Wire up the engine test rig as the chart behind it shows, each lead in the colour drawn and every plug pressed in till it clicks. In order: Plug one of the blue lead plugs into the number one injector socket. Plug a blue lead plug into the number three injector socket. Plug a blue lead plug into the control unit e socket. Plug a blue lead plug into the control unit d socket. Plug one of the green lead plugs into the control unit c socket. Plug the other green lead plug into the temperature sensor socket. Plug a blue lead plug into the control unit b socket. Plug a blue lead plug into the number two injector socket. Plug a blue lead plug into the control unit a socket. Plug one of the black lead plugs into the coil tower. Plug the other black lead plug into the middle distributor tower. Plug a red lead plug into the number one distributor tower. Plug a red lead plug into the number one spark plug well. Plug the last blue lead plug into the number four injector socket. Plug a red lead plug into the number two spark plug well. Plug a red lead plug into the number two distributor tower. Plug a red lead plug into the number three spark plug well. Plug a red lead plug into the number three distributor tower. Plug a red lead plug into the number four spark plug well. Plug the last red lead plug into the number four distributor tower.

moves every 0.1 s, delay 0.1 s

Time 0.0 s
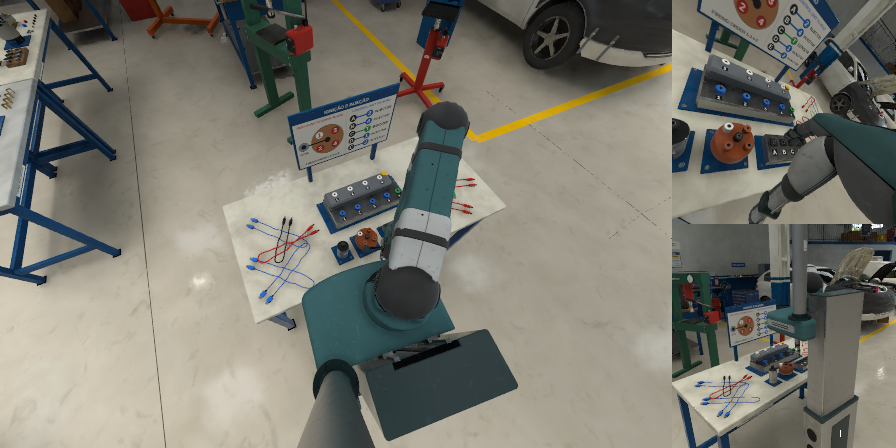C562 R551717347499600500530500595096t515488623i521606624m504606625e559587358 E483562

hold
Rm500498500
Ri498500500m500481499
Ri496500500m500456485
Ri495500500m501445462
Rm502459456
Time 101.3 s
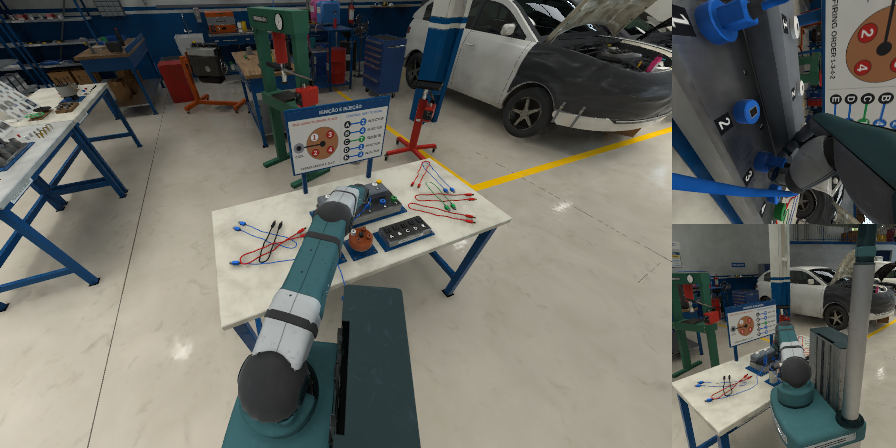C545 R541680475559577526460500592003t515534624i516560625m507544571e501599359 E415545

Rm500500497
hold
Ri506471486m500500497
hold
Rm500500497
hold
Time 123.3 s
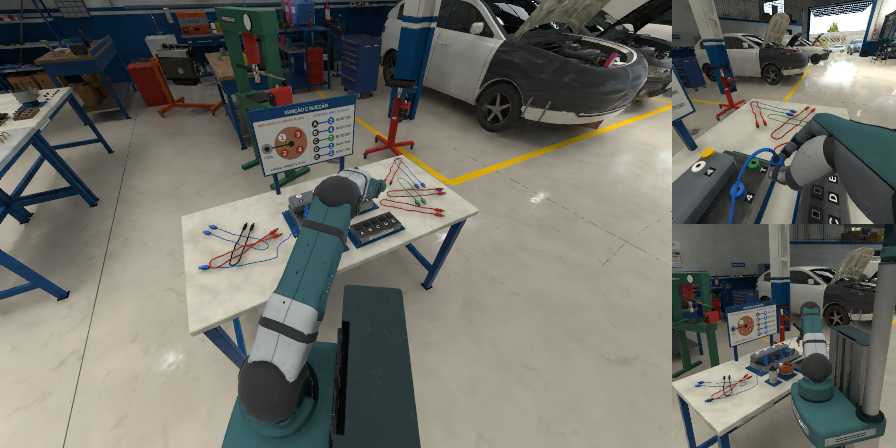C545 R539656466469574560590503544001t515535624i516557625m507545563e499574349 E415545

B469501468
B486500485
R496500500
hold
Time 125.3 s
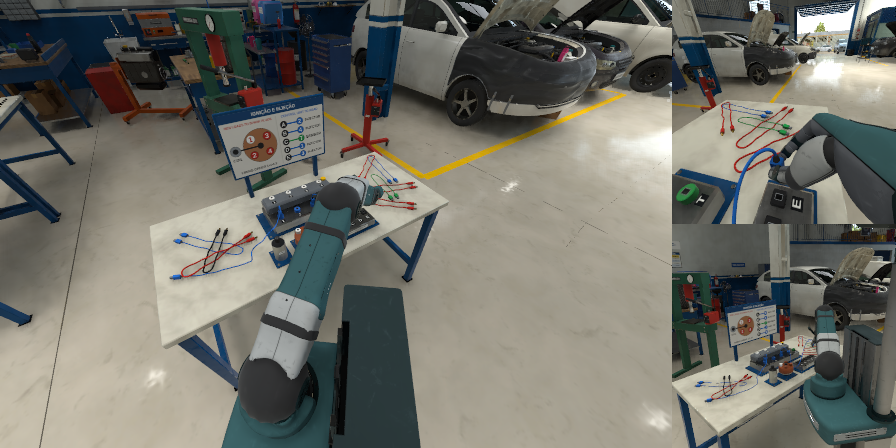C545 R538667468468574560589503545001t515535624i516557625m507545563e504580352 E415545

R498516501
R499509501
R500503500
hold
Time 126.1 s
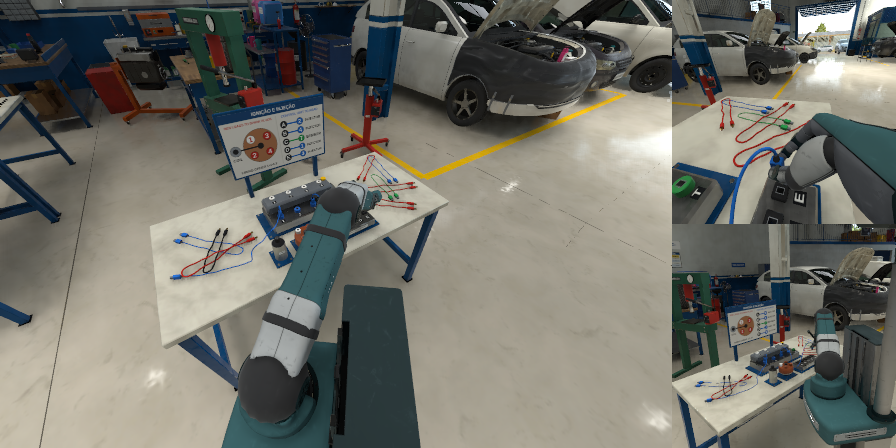C545 R537672469468574559589503545001t516535624i516558625m507545563e504585354 E415545

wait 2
R500508501500499499500
R499517501500498497500
R499523501499497496500
R499521502499497496500
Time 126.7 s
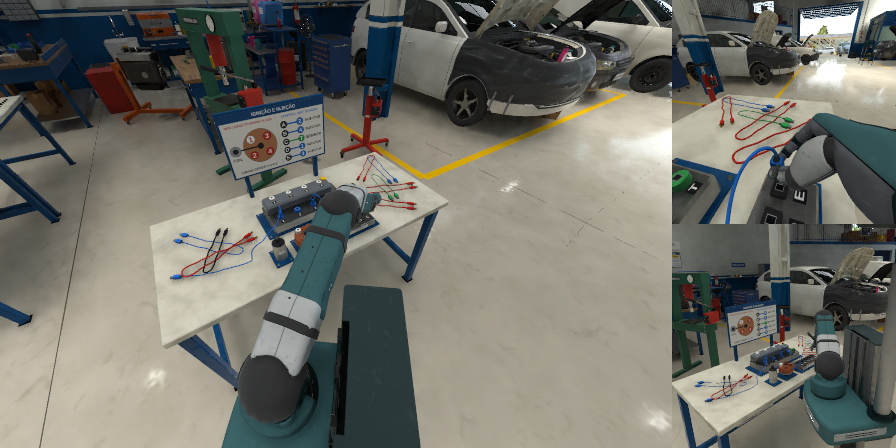C545 R537676469468575558588501547001t516535624i516558625m507545563e505587355 E415545

R500515501
R500509500
R500506500
R500505500
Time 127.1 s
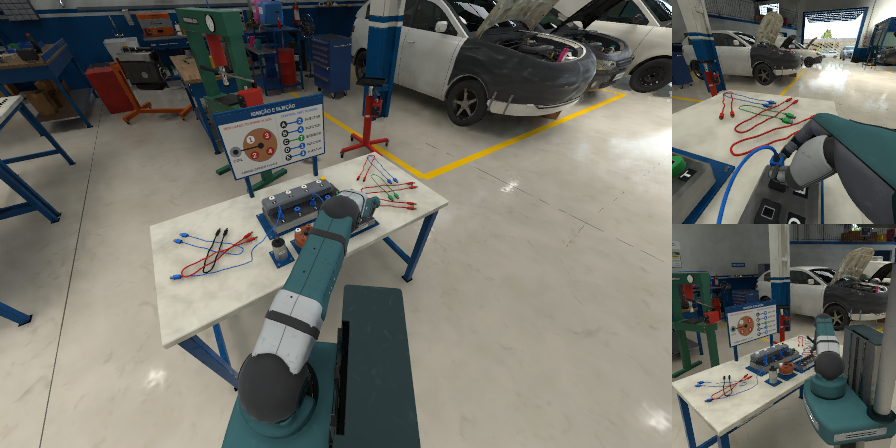C545 R537682470469576557587499549001t516535624i516558625m507545563e505592356 E415545

R500505500
R500504499
R500504499
R500504500
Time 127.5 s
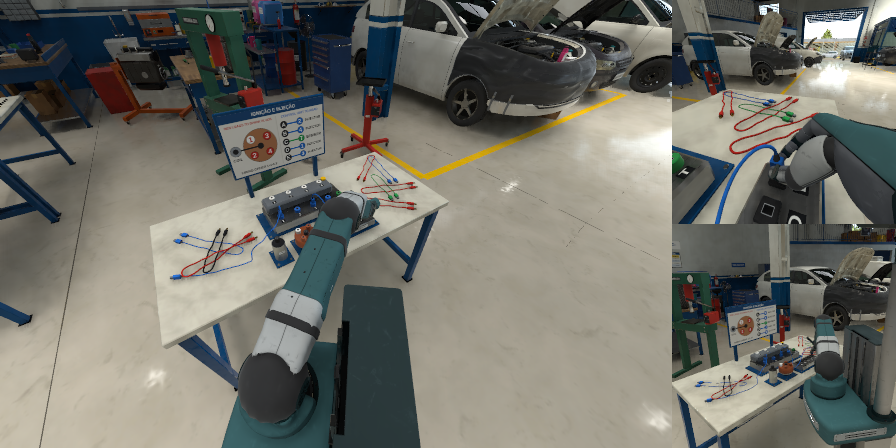C545 R537684470469576557587499549001t517535624i516558625m507545563e505594357 E415545

R501504501497500501500
R501504502495500501500
R500504501498498499500
R499505499503498496500t500514496
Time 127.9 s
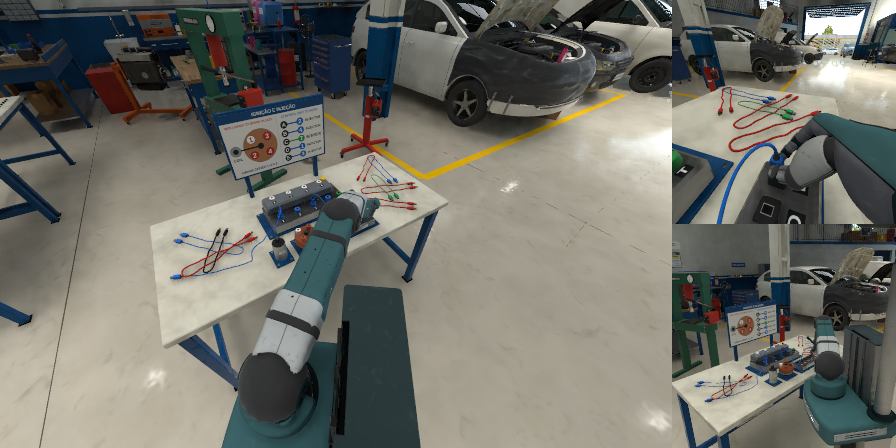C545 R537684470468578555587501549001t517535624i516558625m507545563e505595357 E415545

R499506497506500498500
R500507497508504502500
R501507498504506507500
R502507500499506509500
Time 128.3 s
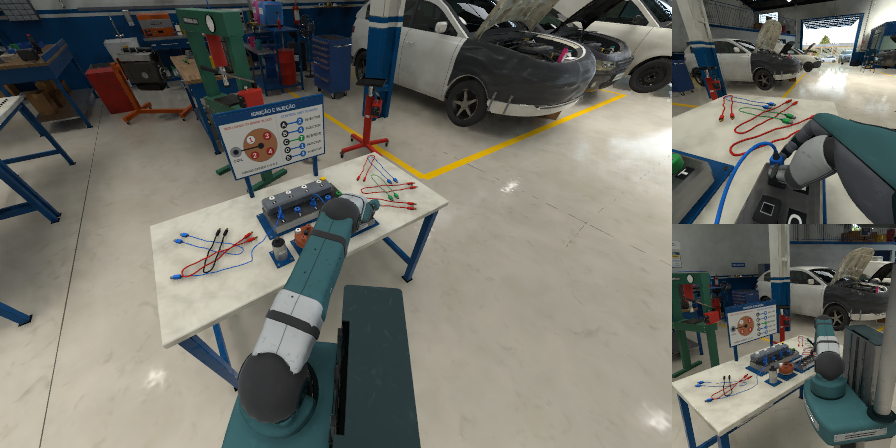C545 R537684470470572562588496547001t518536624i516558625m507545563e505594357 E415545

R502507501
R501507500498500501500
Rt499514496i503485495
hold
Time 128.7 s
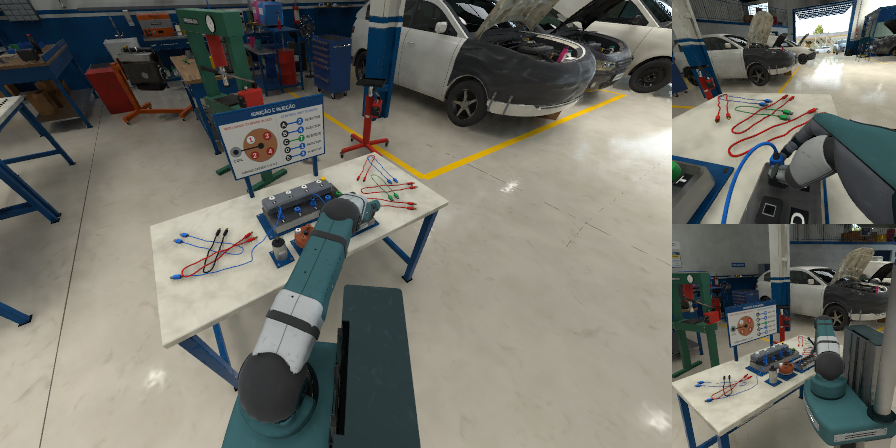C545 R538685470468572562590502545001t517536625i516558625m507545563e505595357 E415545

hold
hold
hold
R501506500t500518494i502482493
R501508499t502528488i504473487
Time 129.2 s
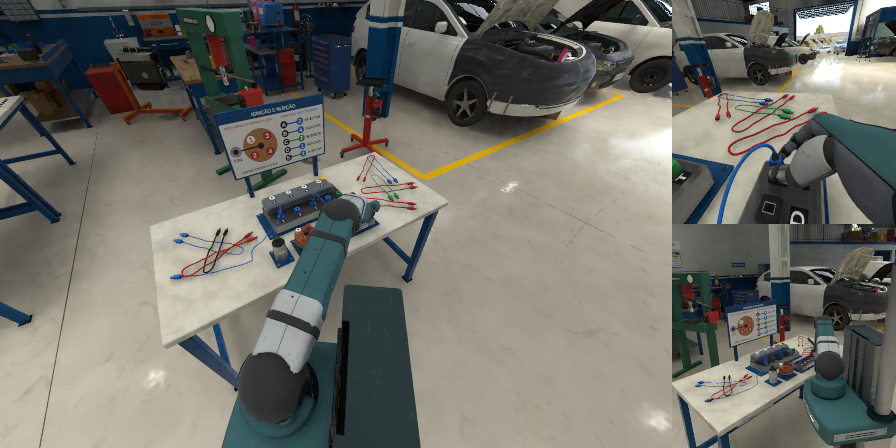C545 R537685470468572562590502545001t517535625i517558626m507545563e505595357 E415545

R501510498t502532485i505470484
R501512498i505470484
R501514499
R501515499
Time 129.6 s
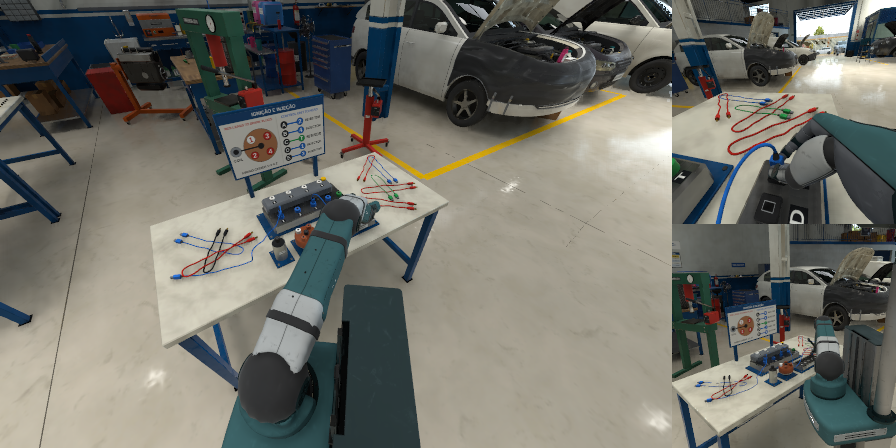C545 R538686470468572562590501545000t517536625i516557625m507545563e506596358 E415545

R501517499
R500516498
hold
hold
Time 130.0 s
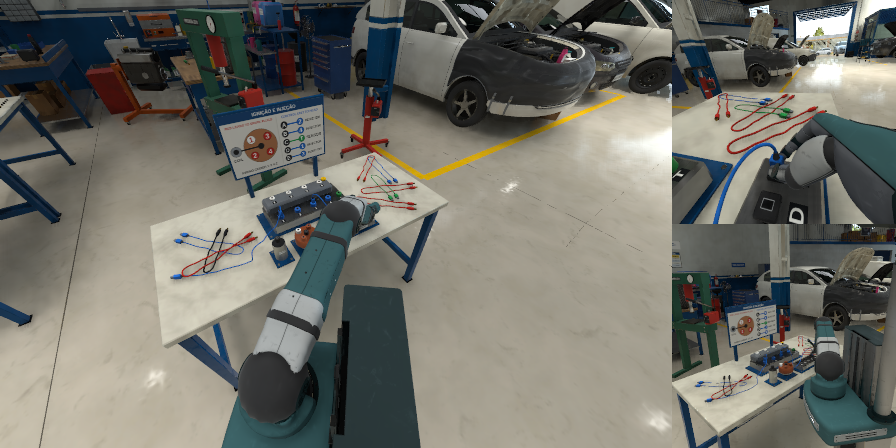C544 R538687470468571563590501545000t517536625i516557625m507545563e506597358 E415545

R500508499499500500500t501517494i503484494
R500501500t499500500i500499500
R501500500500500500500t500498500i499502500
Rt500496500i499504500
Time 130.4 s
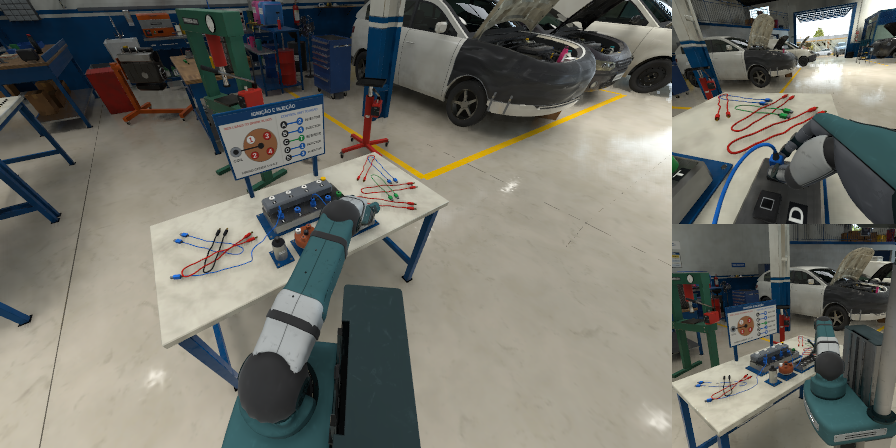C545 R537687469468571563589501545002t517534625i517558626m507545563e505596357 E415545

R500501500t500495499i499506499m500500502
R500500500t499495499m500499505
R501497499t498498500i499503500m500499504
R502493497m500499507
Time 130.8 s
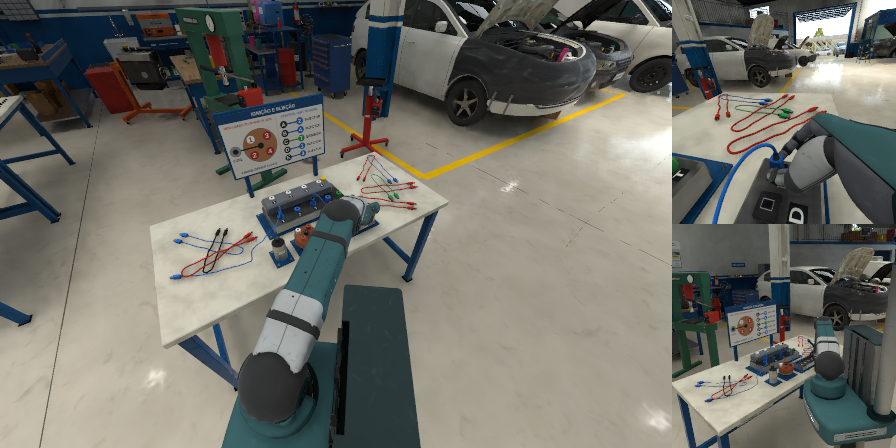C545 R537687469469571563590500545010t517529624i516564625m507544566e505596357 E415545

R503480493500501500500
R505468490i500499500m500500505
R505460490500501500500
R504462491499501500500m499500502
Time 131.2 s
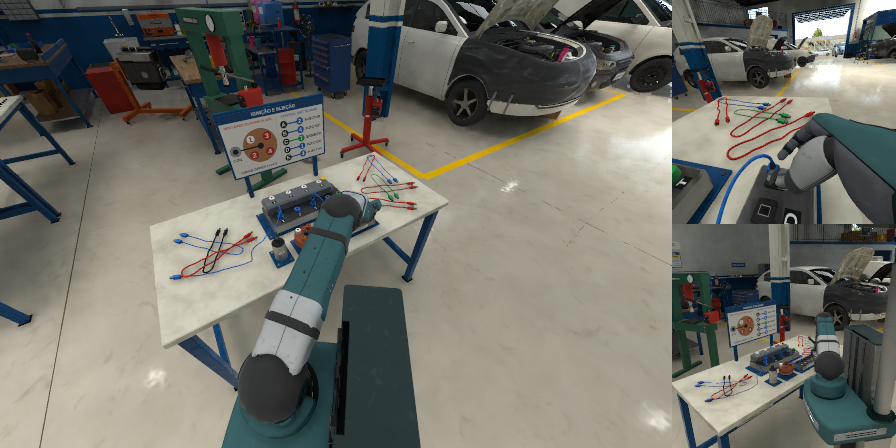C545 R539680466469571563590500544010t515529625i515564625m507543572e506589355 E415545

R502475495
hold
hold
R499500501
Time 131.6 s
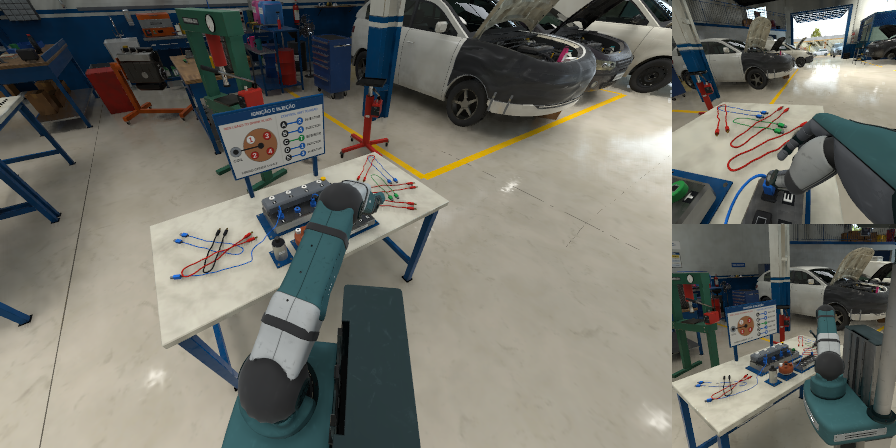C545 R540669464470572563590500543009t515529625i515564625m506543574e505580352 E415545

hold
hold
R486485497500499500500t500499500i500501500
R472472493501497500500
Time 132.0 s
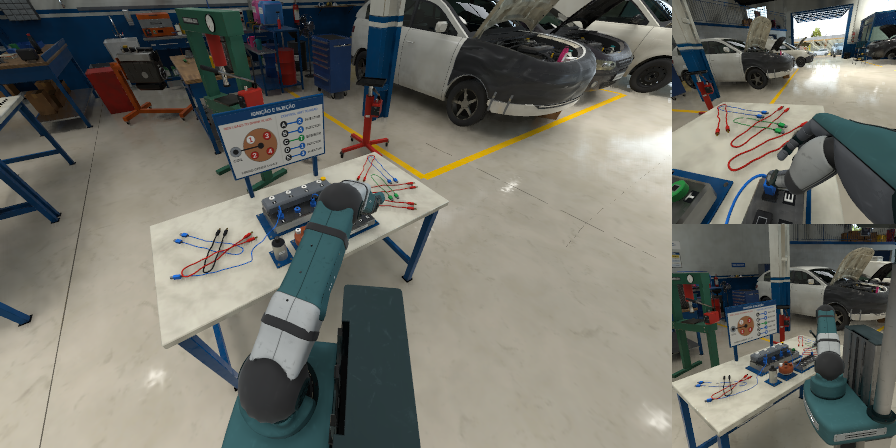C545 R538668464469572563590501543009t515529625i515564625m506543574e504578351 E415545

R462466490501495500500
R461473489500495500500
R473484494
hold
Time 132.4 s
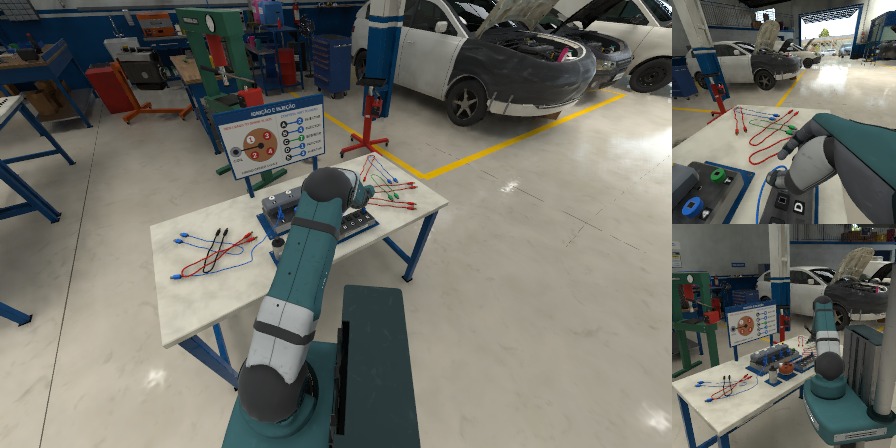C545 R525657460466571562587500548011t515528625i516565625m506543574e499568347 E415545

hold
R499500501
hold
hold
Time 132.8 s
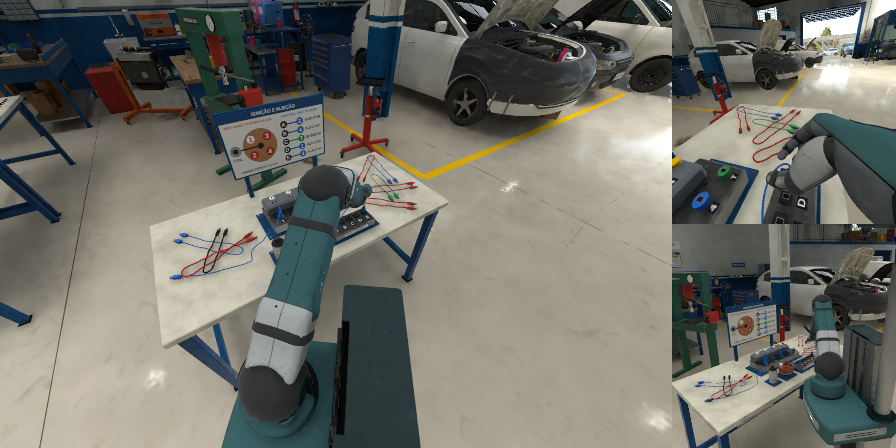C545 R524657460465571561587500549011t515528625i516565625m506543574e498566346 E415545

R500499500500500500500
hold
R499500500
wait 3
B499500503
B498500511
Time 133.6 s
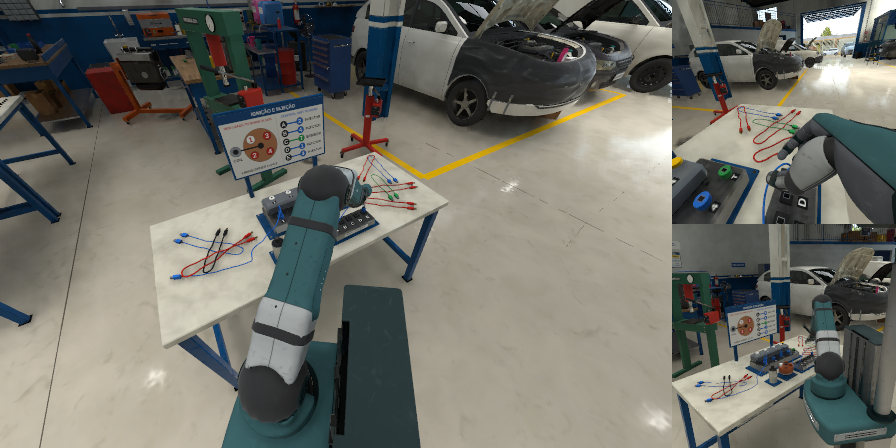C545 R524656460465571561587500549011t515528625i516565625m506543574e497566346 E415545

B496500522
B493500534
R499499500 B491500545
B489499556
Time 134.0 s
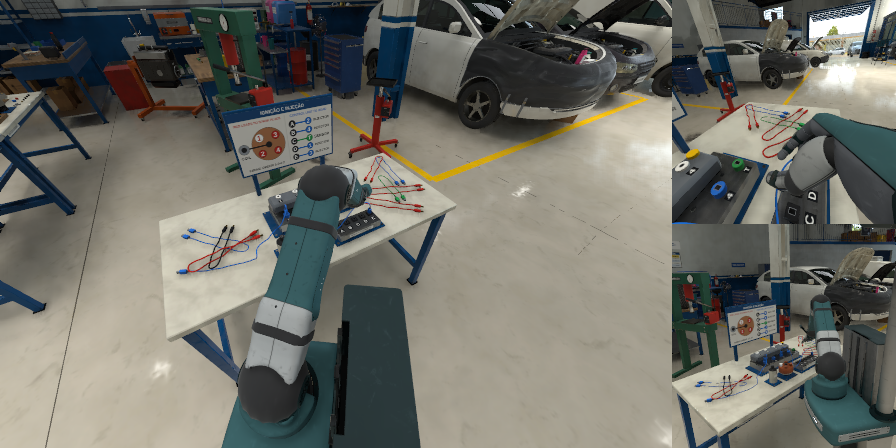C545 R524656460465571561587500549011t515528625i516565625m506543574e497566346 E415545

R499500500 B487499564
B485499571
R500500500 B485499576
B484499580
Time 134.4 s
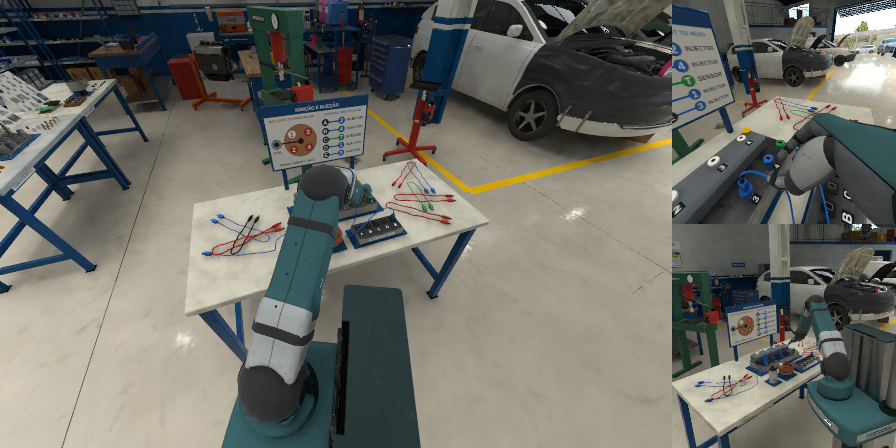C545 R523656460465571561587501549011t515528625i516565625m506543574e496566346 E415545

B484499583
B483499582
R500500500500500500500 B484499581
B485499577
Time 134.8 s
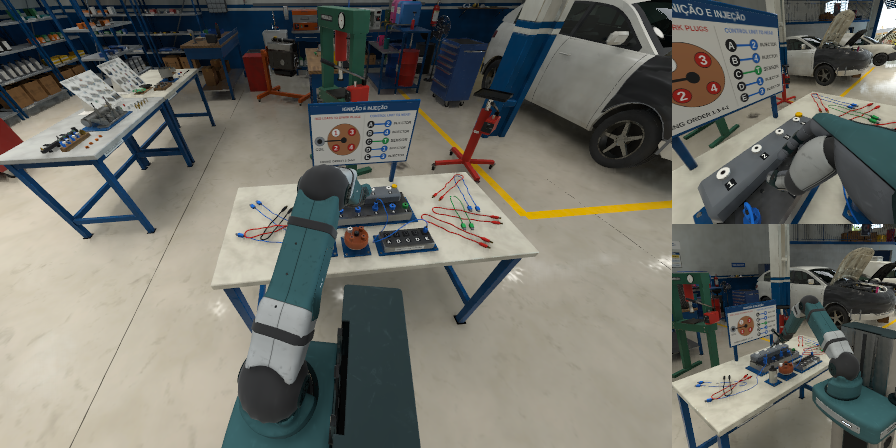C545 R523656460465571561587501549011t515528625i516565625m506543574e496566346 E415545

B486499572
B487499565
B489499556
R501500500 B491499545
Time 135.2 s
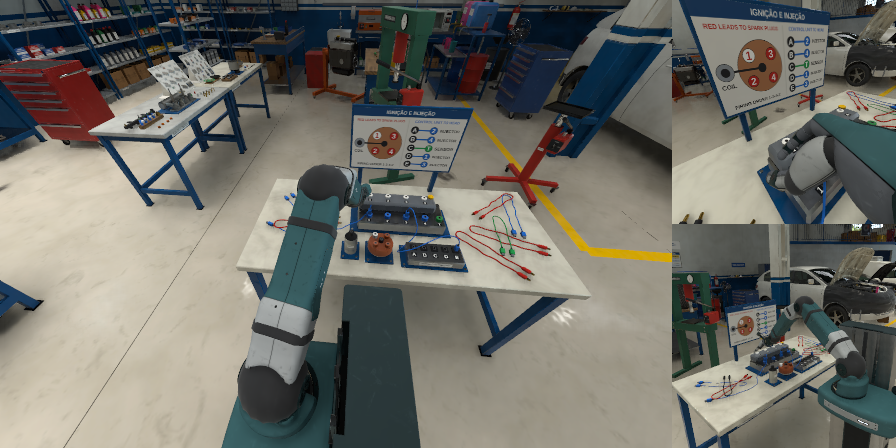C545 R523656460465571561587501549011t515528625i516565625m506543574e496566346 E415545

B494499534
B496500522
R500500500 B498500510
R501500500
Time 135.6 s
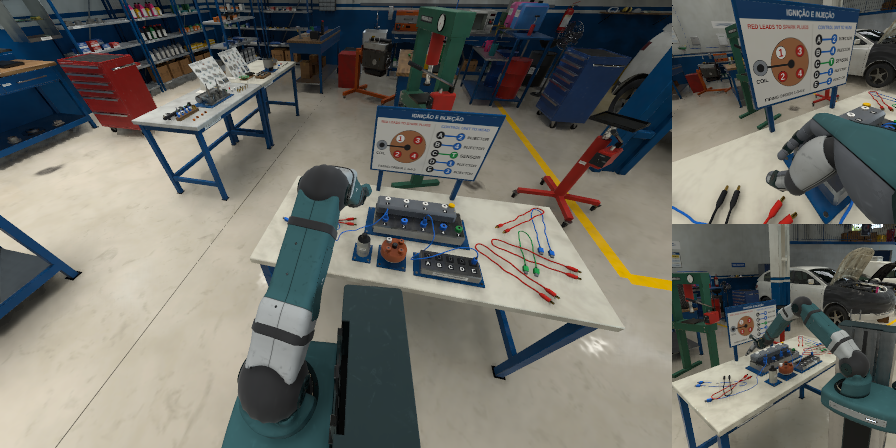C545 R523656460465571561587501549011t515528625i516565625m506543574e497566346 E415545

hold
hold
hold
R477511499500497500500
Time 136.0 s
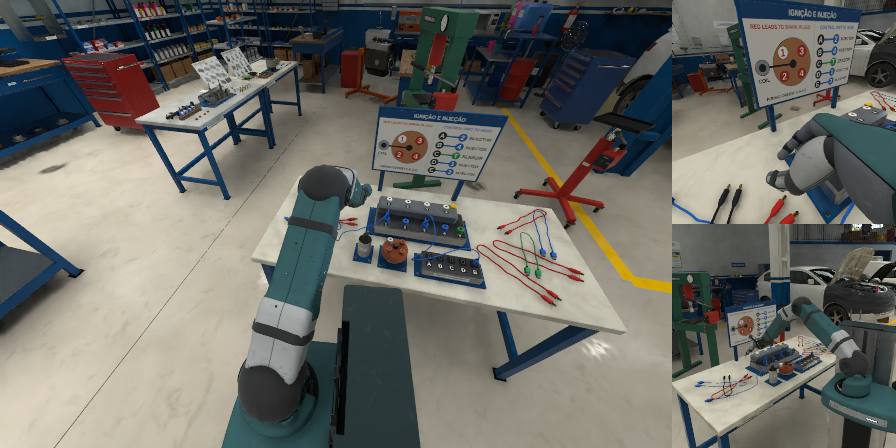C545 R524656460465571561587500549011t515528625i516565625m506543574e497566346 E415545

R455523498500493500500
R442530497500491500500
R442529497500491500500
R441528496500491500500
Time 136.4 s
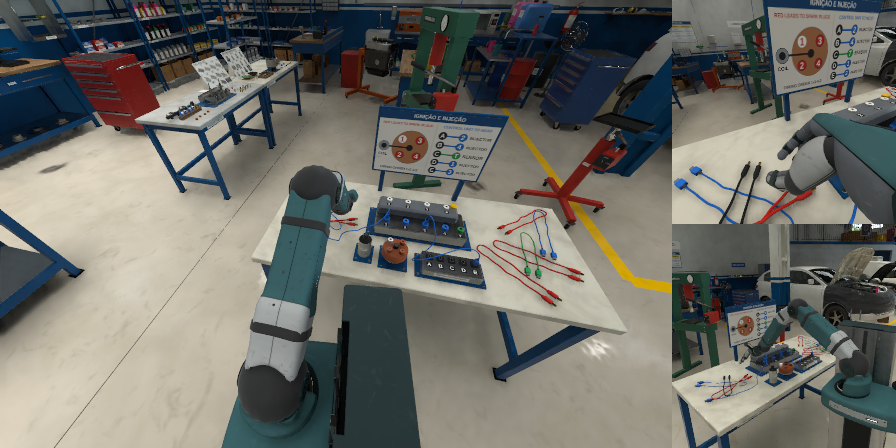C545 R503667459459571557581500558011t515528625i516565625m506543574e491569350 E415545

R440529497500491500500
R440529497500491500500
R441528497500491500500
R443527497501491500500
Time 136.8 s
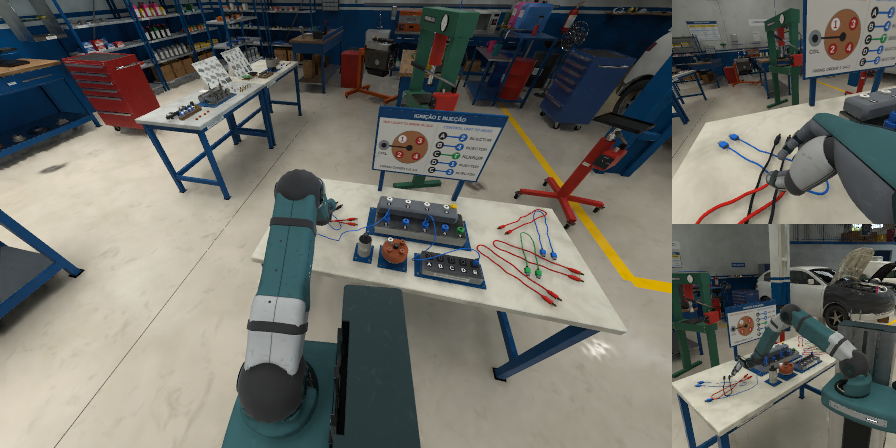C545 R479678458452571551573500568011t515528625i516565625m506543574e482575354 E415545

R446526497501492501500
R454522498500493501500
R463517499500494500500
R472513499500495500500
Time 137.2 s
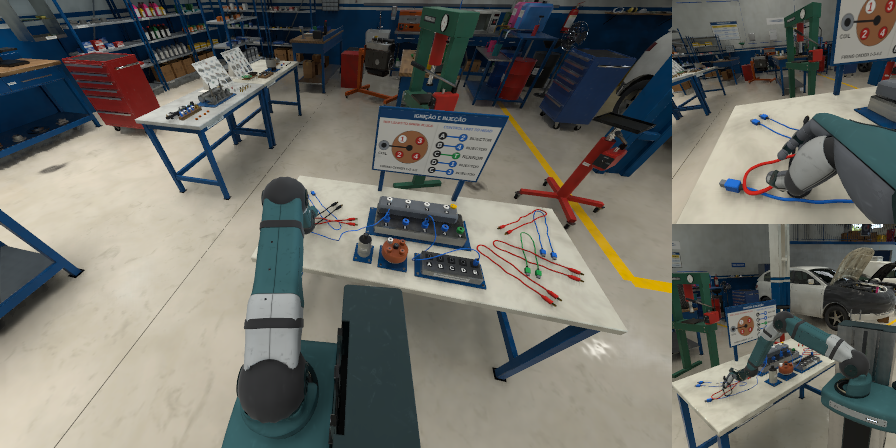C545 R462687457447571547567500575011t515528625i516565625m506543574e475580357 E415545

R479510498500497500500
R489504499
hold
R499500500500500500500
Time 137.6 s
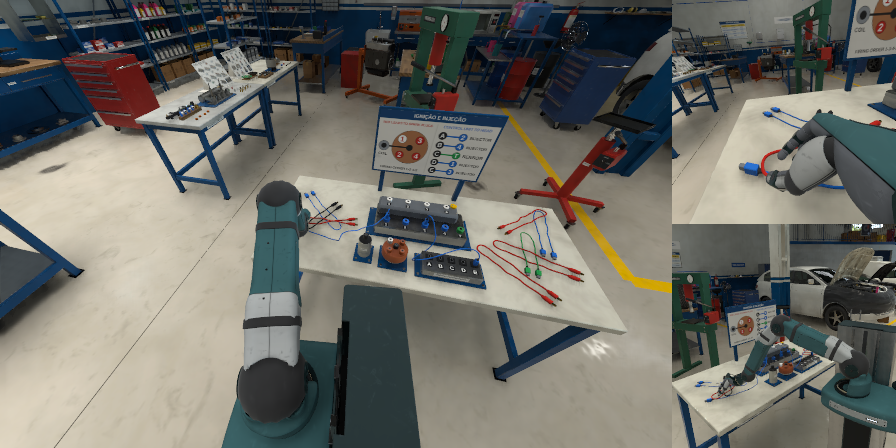C545 R455690456445571545564500577011t515528625i516565625m506543574e471583358 E415545

hold
R497501502
R489504512498497498500
R479509523497494495500
R478511525497493495500
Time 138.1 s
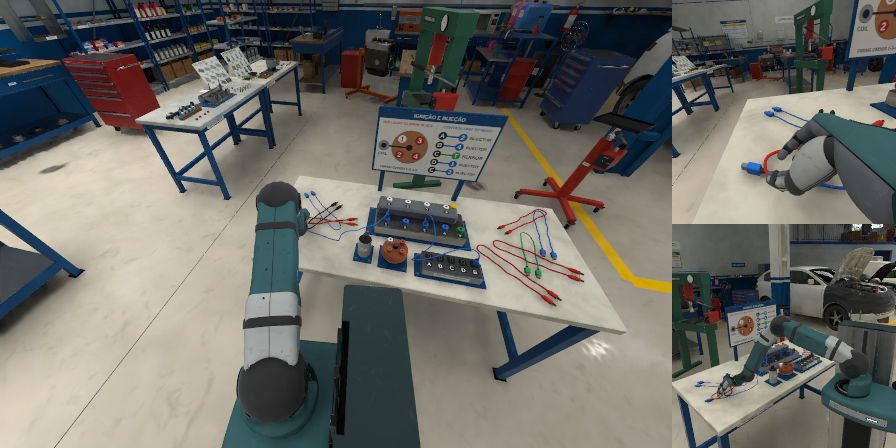C545 R453691458445571543562500578011t515528625i516565625m506543574e470585359 E415545

R483512519497495496500
R491512511
R496513505500499499500
R498512501
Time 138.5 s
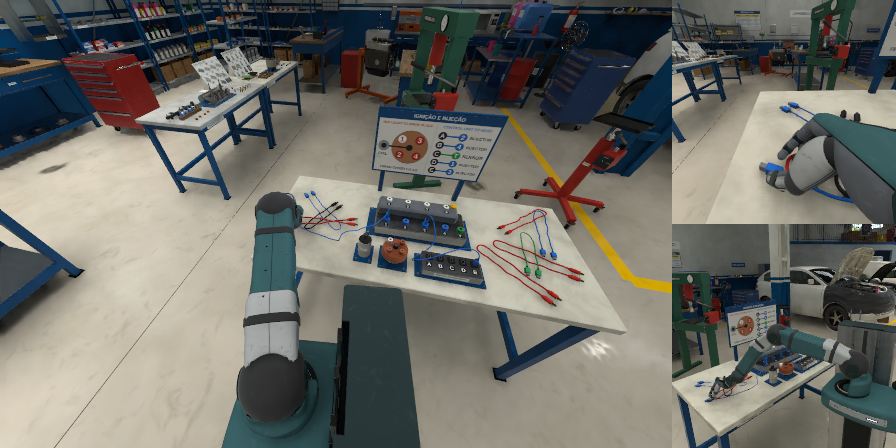C545 R446696466446576536556500583011t515528625i516565625m506543574e467594362 E415545

R499509500500500500500
hold
R500501501
hold
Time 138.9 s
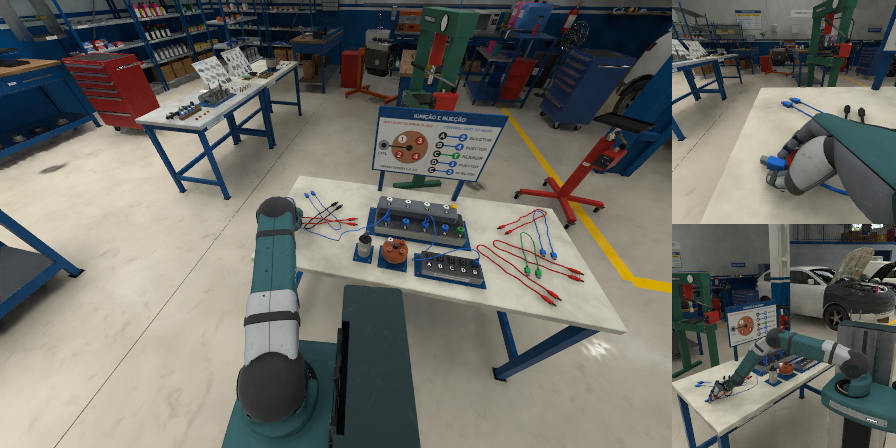C545 R446700466446576536556500583011t515528625i516565625m506543574e467598362 E415545

hold
hold
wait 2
R501500499
hold
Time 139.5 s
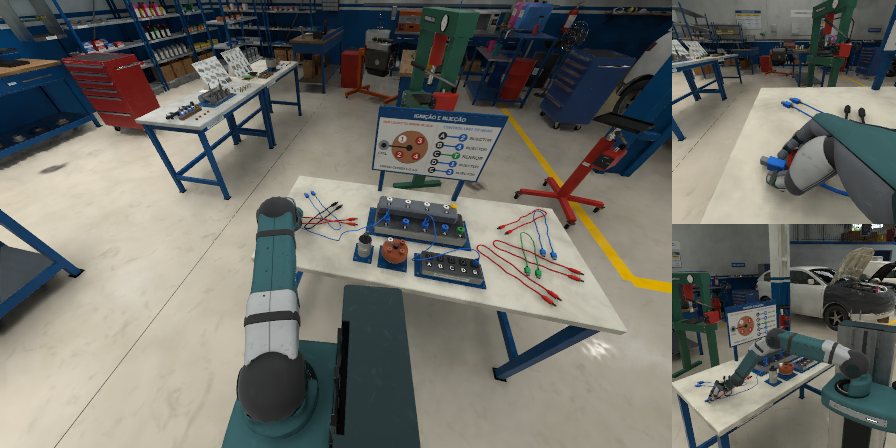C545 R446700467446576536556500583011t515528625i516565625m506543574e467598362 E415545

hold
hold
hold
Rt500506500i500495500
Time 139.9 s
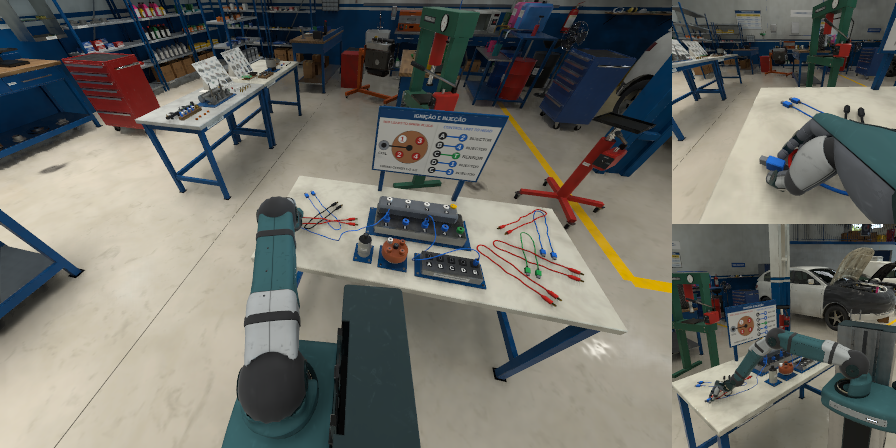C545 R446700466446576536556500583011t515528625i516565625m506543574e467598362 E415545

hold
Rt500506500i500495500
Rt500505500i501494500
Rt500501500
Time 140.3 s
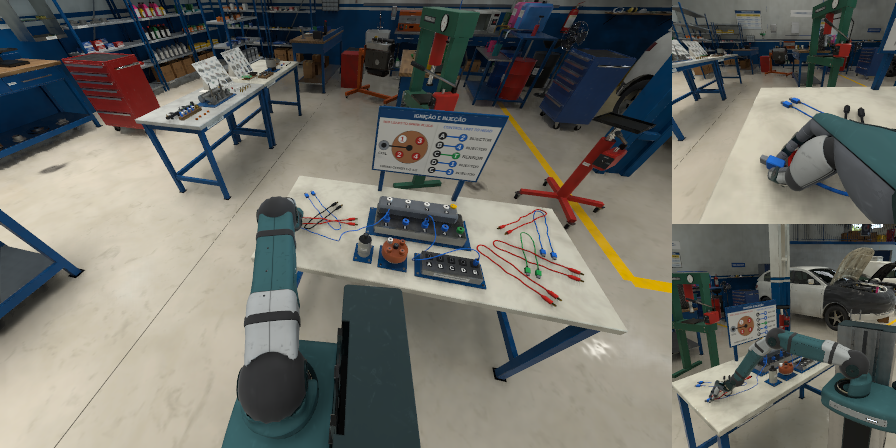C545 R446700466446576536556500583002t515534625i516560626m506543574e467598362 E415545

Rt500505499i500495499
Rt500510497i501491497m500500498
Rt501515496i502487496m501500497
Rt501514496i502488496
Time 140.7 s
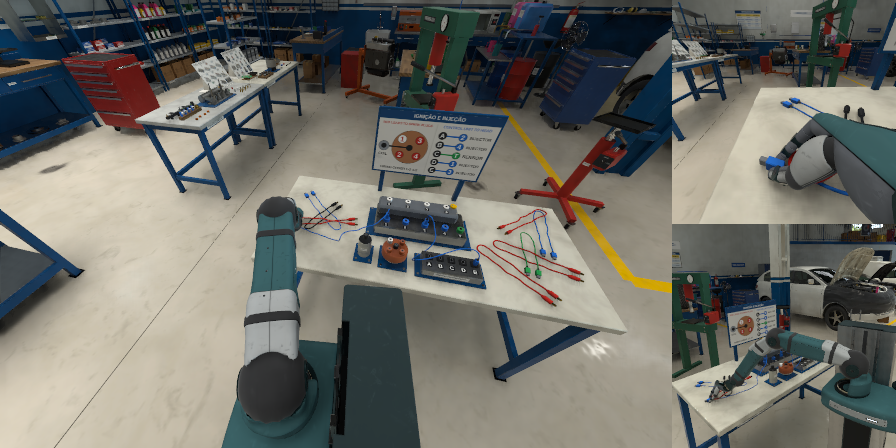C545 R446700466446576536556500583001t515535625i516558626m506543572e467598362 E415545

Rm500500497
R500499500i502487496m500500497
Rm500500497
hold
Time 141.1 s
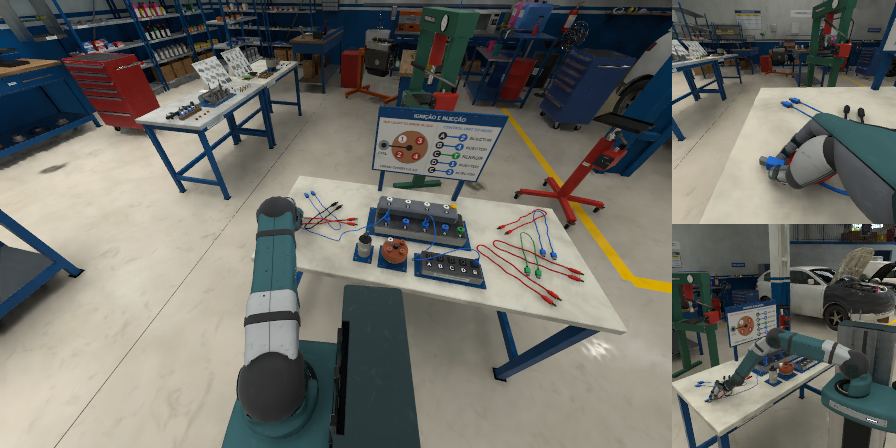C545 R446700466446576536556500583000t515535625i516558626m506543569e467598362 E415545

Rm500500497
R500501500502501502500
R500502499504504506500
R501504498506506509500i502487495m500500497
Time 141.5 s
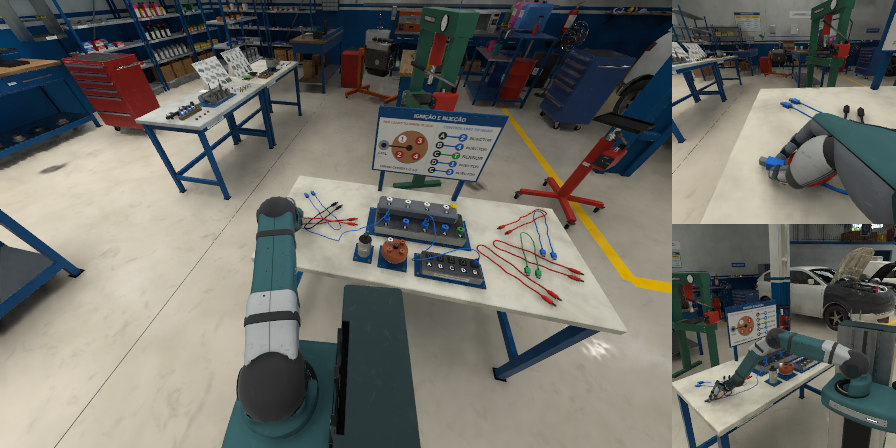C545 R446700467445573540558500581000t515535625i516558626m507543566e467598362 E415545

R501504498508506510500
R501505498508506510500
R501506498508505510500t502514496m500501499
R500506498506504508500
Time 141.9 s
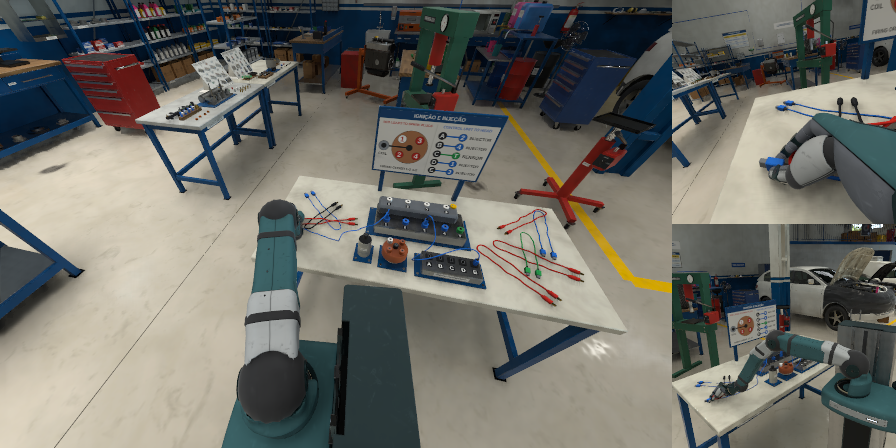C545 R446700467439560552565500576000t515535625i516558626m507544564e467602363 E415545

R500505499
R500503500501501501500
hold
R500503500500500500500
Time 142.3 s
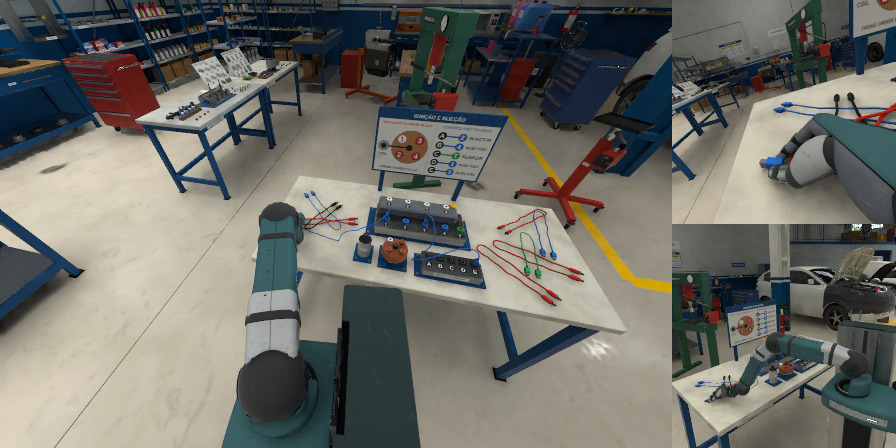C545 R446701467438556555566500575001t516535625i516558626m507544563e467603363 E415545

hold
Rt501521492i503480492
Rt502529488i505472487
R500502500t502530487
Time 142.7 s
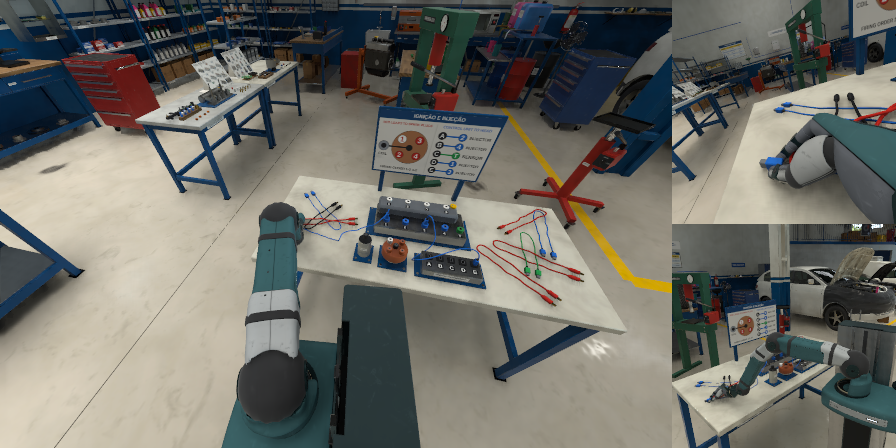C545 R446701467438556555566500575000t516536625i516558626m507544563e467603363 E415545

R500501500i506472486
R500498500
R500494500
R500488500
